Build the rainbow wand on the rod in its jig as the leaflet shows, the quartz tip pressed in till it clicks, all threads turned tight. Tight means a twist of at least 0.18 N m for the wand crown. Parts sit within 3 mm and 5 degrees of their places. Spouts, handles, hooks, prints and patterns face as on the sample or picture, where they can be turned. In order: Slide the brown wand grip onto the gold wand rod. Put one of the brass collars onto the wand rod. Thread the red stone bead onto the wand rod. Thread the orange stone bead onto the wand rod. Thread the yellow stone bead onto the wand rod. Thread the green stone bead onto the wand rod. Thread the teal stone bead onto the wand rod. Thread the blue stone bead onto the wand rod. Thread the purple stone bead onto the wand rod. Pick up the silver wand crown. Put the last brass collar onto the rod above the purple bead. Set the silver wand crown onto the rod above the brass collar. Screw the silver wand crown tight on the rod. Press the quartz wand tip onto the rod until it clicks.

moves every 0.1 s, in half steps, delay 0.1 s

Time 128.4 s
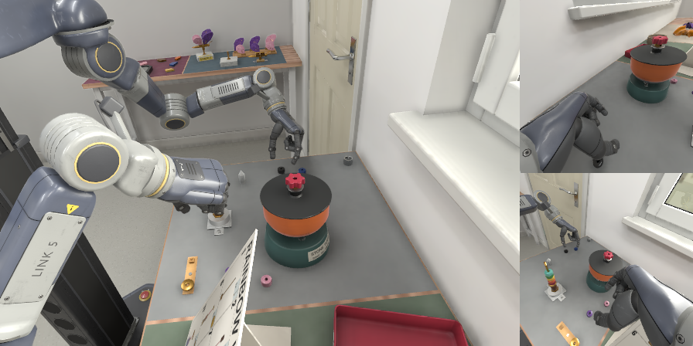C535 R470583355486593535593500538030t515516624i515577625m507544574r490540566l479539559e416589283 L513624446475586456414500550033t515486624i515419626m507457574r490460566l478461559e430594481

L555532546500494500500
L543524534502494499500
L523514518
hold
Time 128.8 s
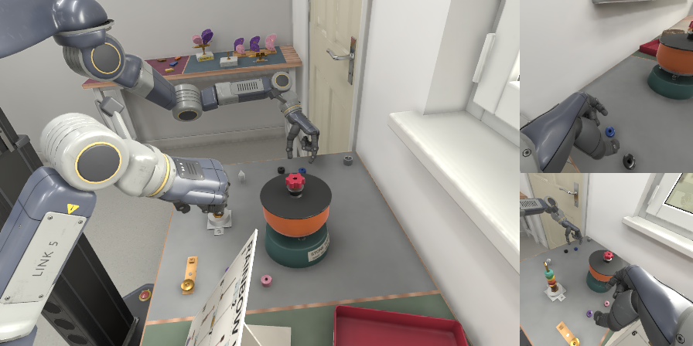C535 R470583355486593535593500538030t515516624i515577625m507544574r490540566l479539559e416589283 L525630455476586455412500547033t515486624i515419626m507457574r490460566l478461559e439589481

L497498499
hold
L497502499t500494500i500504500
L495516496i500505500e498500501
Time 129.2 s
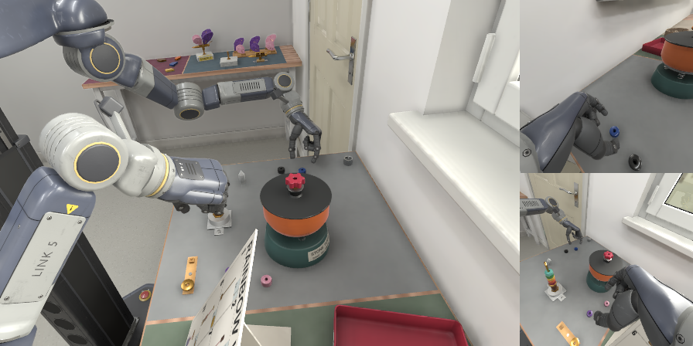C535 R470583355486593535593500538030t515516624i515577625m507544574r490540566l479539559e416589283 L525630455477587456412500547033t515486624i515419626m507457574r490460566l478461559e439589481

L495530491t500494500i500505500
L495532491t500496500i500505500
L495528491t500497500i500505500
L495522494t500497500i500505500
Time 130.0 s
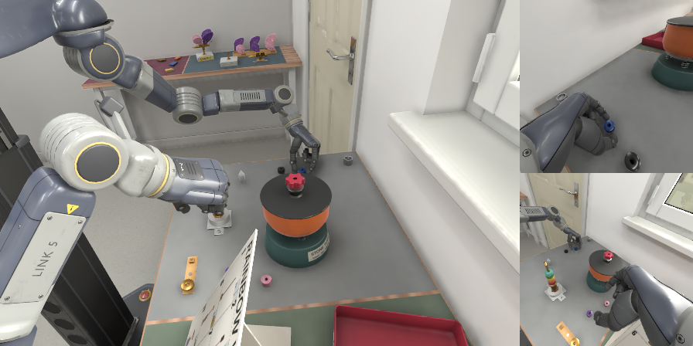C535 R470583355486593535593500538030t515516624i515577625m507544574r490540566l479539559e416589283 L524640453477586456412500547017t515476624i515433626m507457574r490460566l478461559e438591479

Lt500496500i500506500
Lt499496500i500506500
Lt499496500i500506500
Lt500497499i501505498
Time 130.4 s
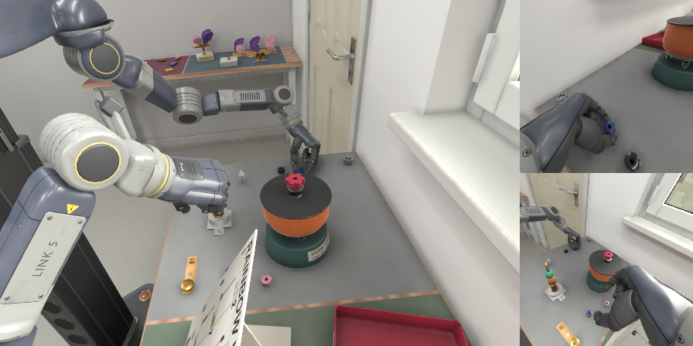C535 R470583355486593535593500538030t515516624i515577625m507544574r490540566l479539559e416589283 L524640453477587456412500547011t515473625i515438626m507457574r490460566l478461559e438591479

Lt501491497i502510496m500500498r500500498l501500498
Lt502485495i503515494m500500497r500500497
Lt502483496l501499497
L497496499t502484496m500500497r500500497
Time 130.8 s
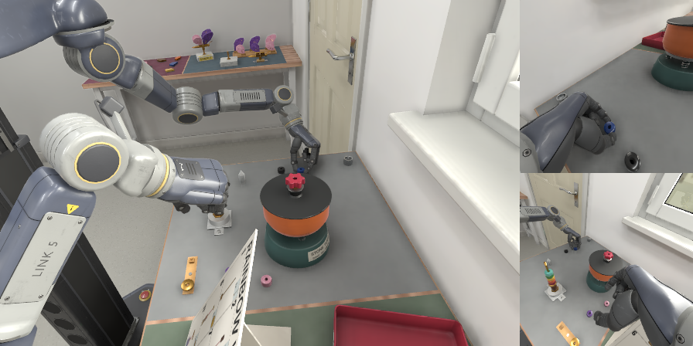C535 R470583355486593535593500538030t515516624i515577625m507544574r490540566l479539559e416589283 L524640453477587456412500547009t515473624i516440625m507457572r490460564l479461558e438591479

L495474498m500500497r500500497l501500498
L487450493i502515495m500500497l500500498
L467440476499502498500m500500497r500500497l500500498
L444440457500506500500e455518508
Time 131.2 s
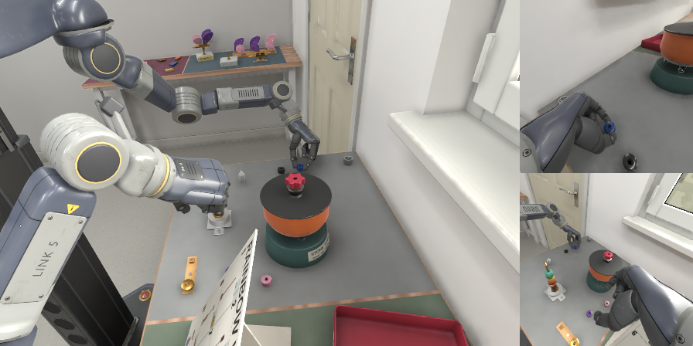C535 R470583355486593535593500538030t515516624i515577625m507544574r490540566l479539559e416589283 L522633451477587456412500547009t515472624i516440625m507456569r490460561l479460555e434593480

L432440447500506500500m500500497r500499497l500499498e453520504
L431442446500506500500
L431444446500506500500m500500497r500499498l500499498
L432444447498506501500
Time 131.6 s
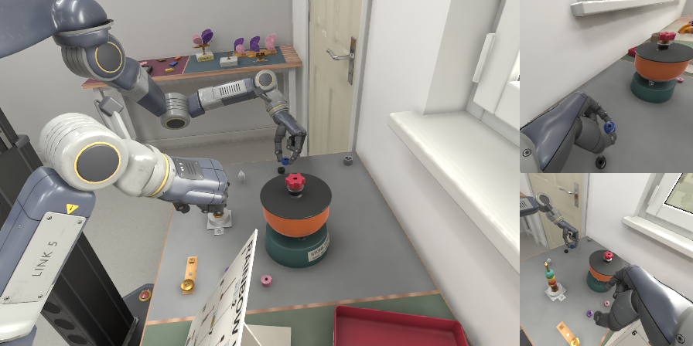C535 R470583355486593535593500538030t515516624i515577625m507544574r490540566l479539559e416589283 L508620440476587457414501550009t515472624i516440625m507456566r490459558l478459553e423598480

L432444447498506501500
L432442447500506500500m500499498r500499499l500499499
L432442447500506500500e485506497
L431444446499508503500e489502501
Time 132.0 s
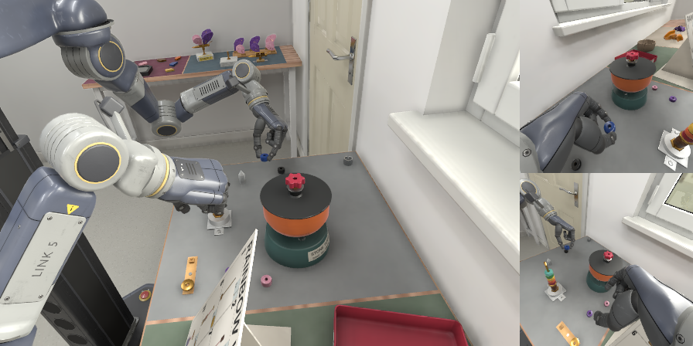C535 R470583355486593535593500538030t515516624i515577625m507544574r490540566l479539559e416589283 L493608429474587458416501554009t515472624i516440625m507456563r490458557l478459551e418601478

L432444447t503485496r499499499
L432444447498506501500
L432444447500508500500
L434444447500508500500
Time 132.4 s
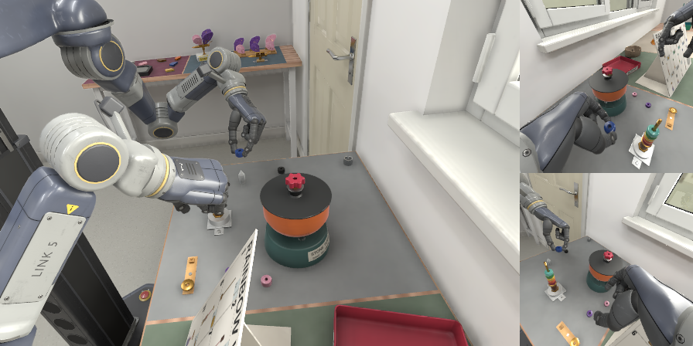C535 R470583355486593535593500538030t515516624i515577625m507544574r490540566l479539559e416589283 L478596417472587459418501557010t516472624i516440625m507455562r490458556l478458551e417601477

L436446450
L440454454498504501500
L459482469498504501500e508496503
L478508484
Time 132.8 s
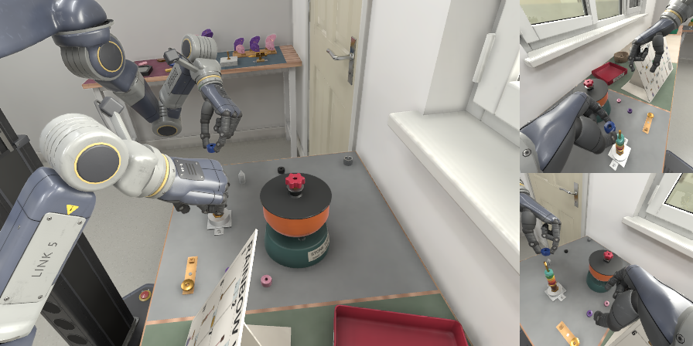C535 R470583355486593535593500538030t515516624i515577625m507544574r490540566l479539559e416589283 L465586407471587460420501560010t517472624i516440625m507455562r490458556l478458551e421600478

L490512494
hold
hold
hold
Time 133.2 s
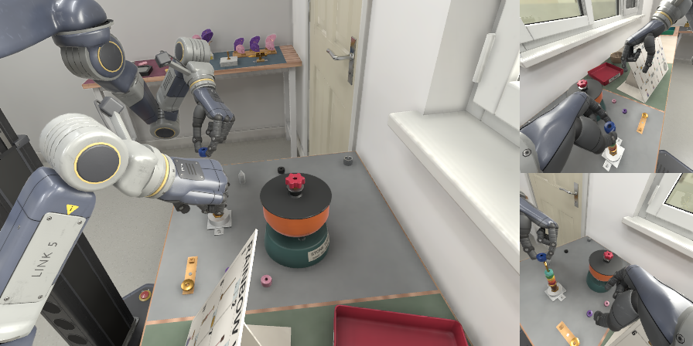C535 R470583355486593535593500538030t515516624i515577625m507544574r490540566l479539559e416589283 L464588406470587460421501561010t517472624i516440625m507455562r489458556l478458551e419601477

hold
L500504500502502499500
L500510500504502500500
L500512500504500500500
L500512500
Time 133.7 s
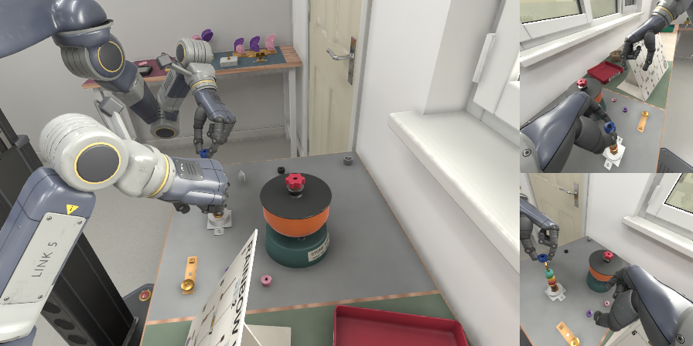C535 R470583355486593535593500538030t515516624i515577625m507544574r490540566l479539559e416589283 L464589406470587462421499561010t517472624i516440625m507455562r489458556l478458551e419601476

L498510501
L498512501
L497518499
L497524499
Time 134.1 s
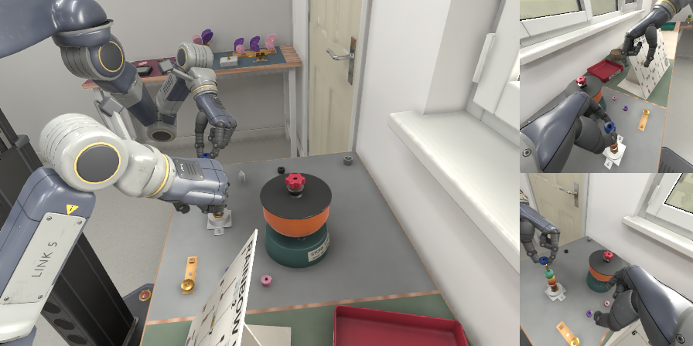C535 R470583355486593535593500538030t515516624i515577625m507544574r490540566l479539559e416589283 L464593406470587462421499561010t517472624i516440625m507455562r489458556l478458551e416604474

L498534501
L498540501
L497534499
L497522499
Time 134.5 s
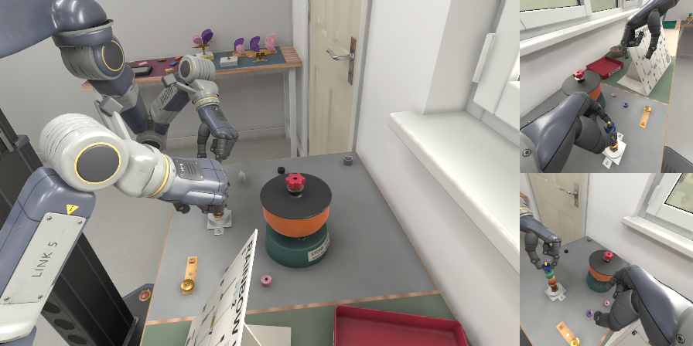C535 R470583355486593535593500538030t515516624i515577625m507544574r490540566l479539559e416589283 L464600406470587462421499561010t517472624i516440625m507455562r489458556l478458551e408608466

L498510501
hold
L498500501
hold
Lt500488497i501511497
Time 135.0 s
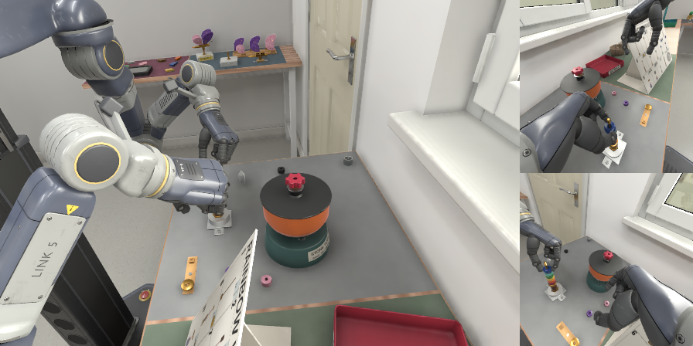C535 R470583355486593535593500538030t515516624i515577625m507544574r490540566l479539559e416589283 L464602406470588462421499561010t517472624i516440625m507455562r489458556l478458551e407609465

Lt500496499i500504499
Lt500501500i500499500
Lt500502500i500498500
Lt500503500i500497500
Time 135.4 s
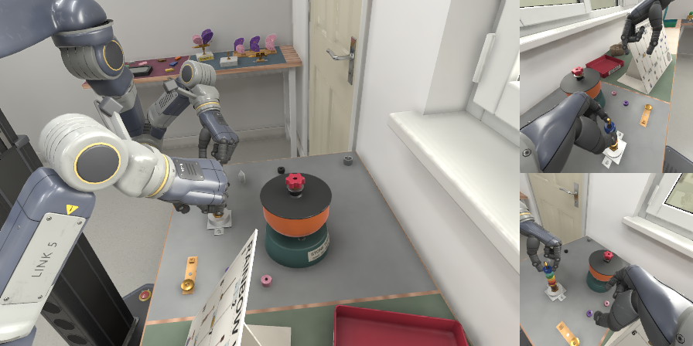C535 R470583355486593535593500538030t515516624i515577625m507544574r490540566l479539559e416589283 L464602406470588462421499561012t516474624i516438626m507455562r489458556l478458551e407609465

Lt500504500i500496500
Lt500506500i500491500m500501505r500500503l501502503
Lt499503500m500502507r500501504l500501503
Lt499501500i499495500m500502508r500502507l501502505
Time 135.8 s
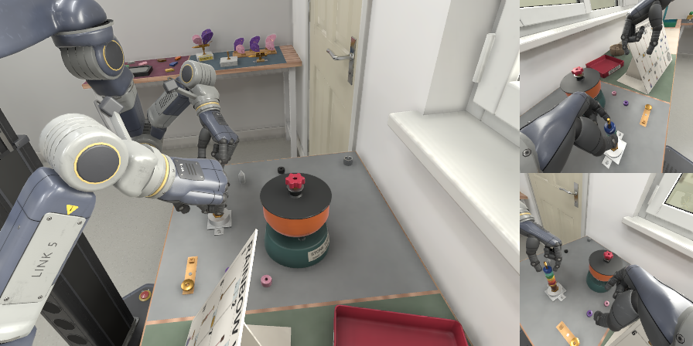C535 R470583355486593535593500538030t515516624i515577625m507544574r490540566l479539559e416589283 L464602406470588462421499561021t516479624i516430626m507457566r490458558l478459553e407609465

Lm499500506r500500504l500501503
Lm499499505r500500504l500500502
Lr500500502l500500502
Lr500500502
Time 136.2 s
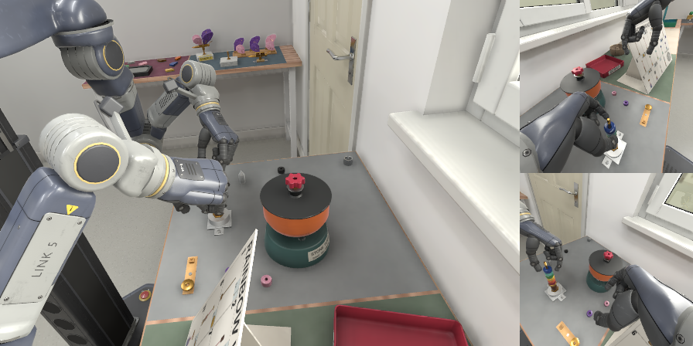C535 R470583355486593535593500538030t515516624i515577625m507544574r490540566l479539559e416589283 L464602406470588462421499561021t515479624i515429626m506457573r490459564l478460557e407609465

Lr500500502
Ll501500502
R502498499500502500500 L499496503t500503500i500496499r500501501
R523488497500508500500 L506478511t500508500i500491499r500501501
R551476494500516500500 L514456513i500492500l500501501
R577468492500526500500 L517440493500494500500e568460557
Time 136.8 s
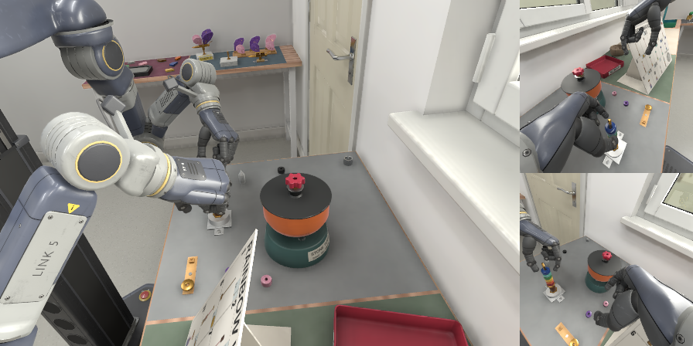C535 R474581354487593535594500534030t515516624i515577625m507544574r490540566l479539559e420586283 L465599407470588462421499561028t515483624i515423625m506456574r490460566l479460559e412606471

R591466489500532500500 L516432467500486500500e583456547
R596480486499534498500 L510432441500478500500e600454527
R600496484501534497500 L507436422500474500500e616450507
R598516485501534497500 L505444414497472499500e619444485
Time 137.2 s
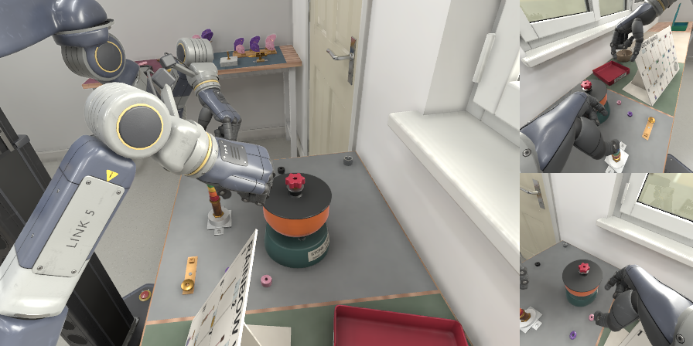C535 R495576352495593537599501511030t515516624i515577625m507544574r490540566l479539559e431578284 L469584398474588460414499551033t515486624i515420626m506456574r490460566l478461560e434595478

R590530487499532498500 L506454411497470499500e616446462
R572532492500526500500 L506484416497466499500e589466445
R553524493500520500500 L504520426497464499500e550494440
R525514496499512498500 L501558445498466501500e501528454
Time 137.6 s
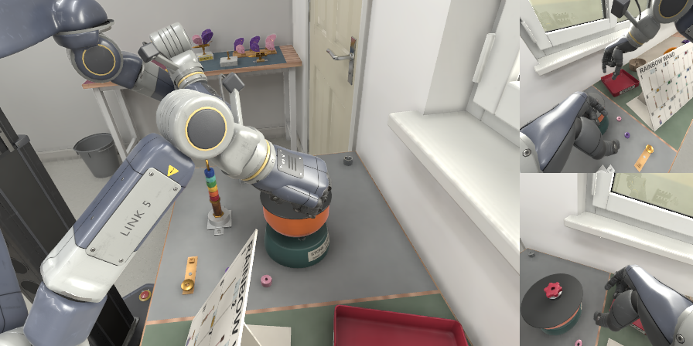C535 R514582349503593538599501489030t515516624i515577625m507544574r490540566l479539559e437577288 L471578379486588454405500530033t515486624i515420626m506456574r490460566l478461560e454587467

L498584462498468501500e461550473
L498598474497472499500e437558488
L497602481499474498500e429556494
L501602484499474498500e430546496
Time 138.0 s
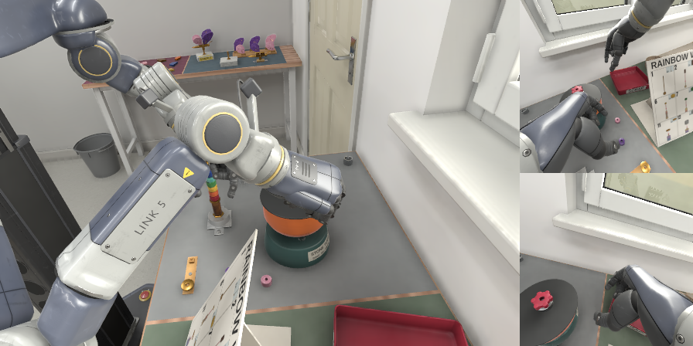C535 R516583349505593537599500486030t515516624i515577625m507544574r490540566l479539559e437577288 L472597371496587451400499508033t515486624i515420626m506456574r490460566l478461560e442598463

R500498500 L501602484499474498500e438536494
L498600483499474498500e448530491
L498596483499476498500e459524485
L498580488502480499500e470516486
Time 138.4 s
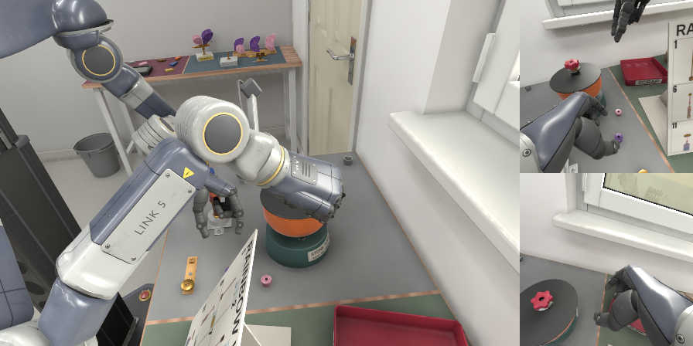C535 R516583349505593537599500486030t515516624i515577625m507544574r490540566l479539559e437577288 L472620367506587450401500488033t515486624i515420626m506456574r490460566l478461560e430605461

L498560492500486500500
L500532496500492500500
hold
hold
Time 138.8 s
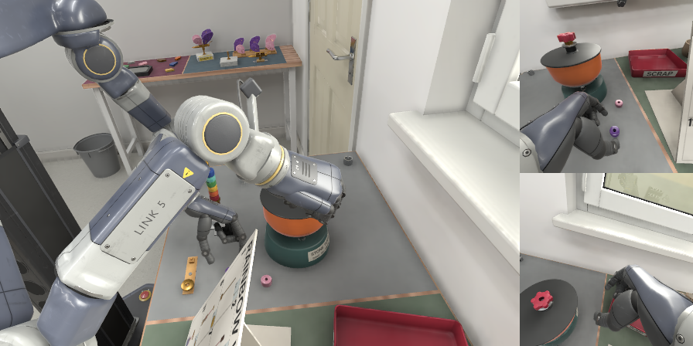C535 R516583349505593537599500486030t515516624i515577625m507544574r490540566l479539559e437577288 L472631365510587451402500479033t515486624i515420626m506456574r490460566l478461560e427607459

hold
hold
hold
R496498502
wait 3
L498516496t500494500i500505500
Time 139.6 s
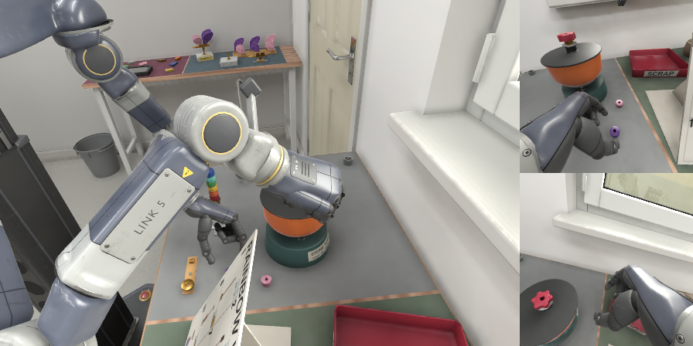C535 R516583349505593537599500486030t515516624i515577625m507544574r490540566l479539559e437577288 L472630365510587451402500479033t515486624i515420626m506456574r490460566l478461560e428607459

L501532493
L503532492i500505500
L501528493t500496500i500506500
L499524494t500496500i500506500
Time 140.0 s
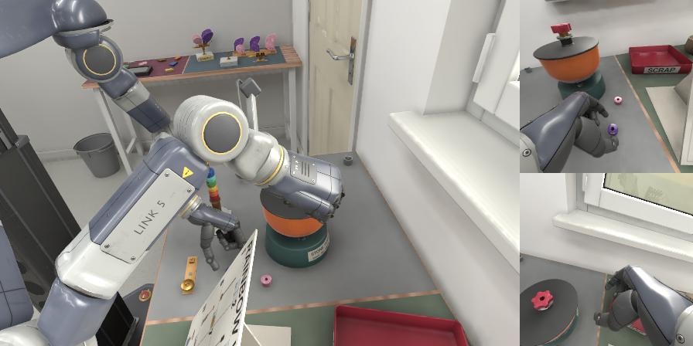C535 R516583349505593537599500486030t515516624i515577625m507544574r490540566l479539559e437577288 L473636363510587451402500479025t516481624i515425626m506456574r490460566l478461560e427607459

L498520496i500506500
L499510498499500498500t500496500i500506500
L500504500t500496500i500506500
L498500501i500506500
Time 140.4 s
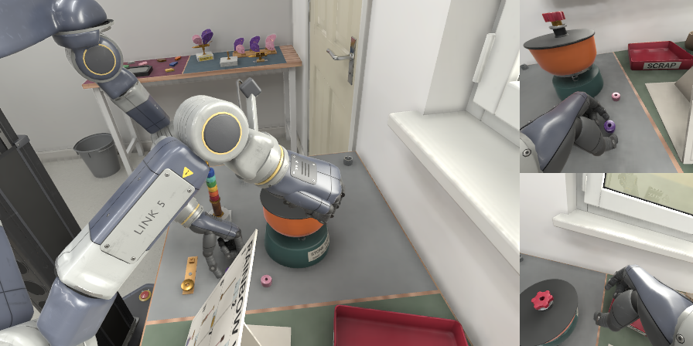C535 R516583349505593537599500486030t515516624i515577625m507544574r490540566l479539559e437577288 L473640362511587451402500479018t516477624i515432626m506456574r490460566l478461560e426607458

Lt499496500i500506500
Lt499496500i500507500
Lt499495500i500507500
Lt499499500i500503499
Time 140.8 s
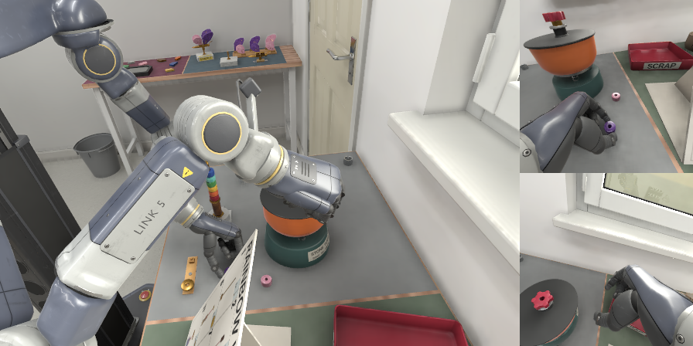C535 R516583349505593537599500486030t515516624i515577625m507544574r490540566l479539559e437577288 L473640362511587451402500479012t516474625i515438626m506456574r490460566l478461560e426607459

Lt500493498i501507497r500500499l501500499
Lt501487496i502513495m500500497r500500497l501500497
Li502511496
L498496501t500492498i501506498r500500497
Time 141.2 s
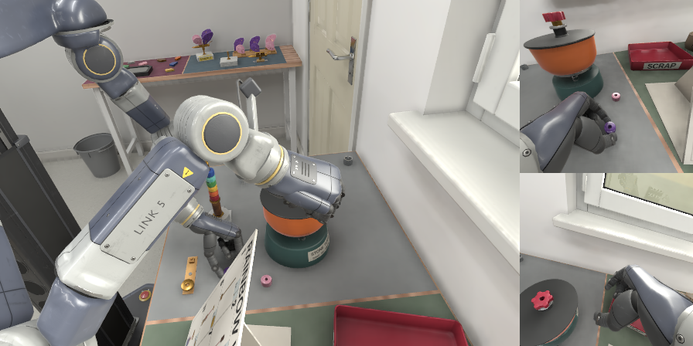C535 R516583349505593537599500486030t515516624i515577625m507544574r490540566l479539559e437577288 L473640362511587451402500479010t516473624i516440625m506456573r490460564l479461558e426607459

L498472501i501507498m500500497r500500497l501499497
L497446504500504500500m500500497
R498498501 L498422513500514500500m500500497r500500497e526486516
L499408519500524500500m500500497r500499497l500500498
